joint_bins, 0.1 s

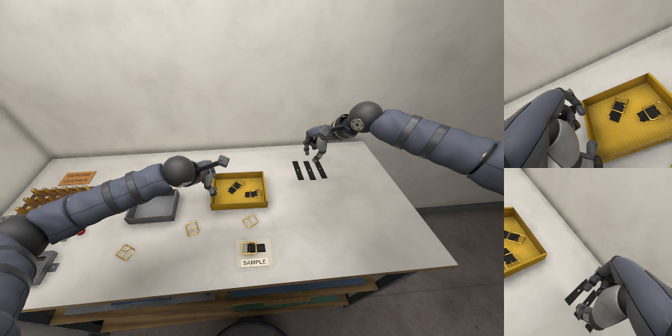R joints 84 49 -88 92 77 -52 20, 620 -200 175, -3 4 -100, 89 45 -1, 12, tips 15 28 124, 16 66 125, 6 44 74, -10 40 66, -22 39 60. L joints 55 43 -69 112 33 -72 80, 552 124 104, 3 -24 -97, -99 -16 0, 27, tips 16 -17 106, 16 -76 107, 6 -43 74, -10 -40 66, -22 -39 59. Torso joints 769. Base. Head 0 46. Camera 130 0 622, 69 0 -72, 0 -100 0

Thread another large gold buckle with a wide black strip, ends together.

125 123 128 118 124 130 132 32 128 128 128 128 128 128 128 128 128 128 128 128 128 128 128 126 140 127 130 145 150 101 72 128 128 128 128 128 128 128 128 128 128 128 128 128 128 128 128 128 128 128 128 128
